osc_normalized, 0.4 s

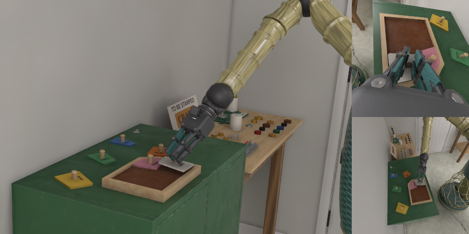R 679 -77 970, 36 64 -68, 88 -47 3, 15. Base. Camera 163 1401 1512, 32 -91 -26, -94 -35 6

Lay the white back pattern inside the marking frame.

[-0.012, -0.011, -0.020, 0.000, 0.000, 0.000, 1.00, 0.000, 0.000, 0.000]
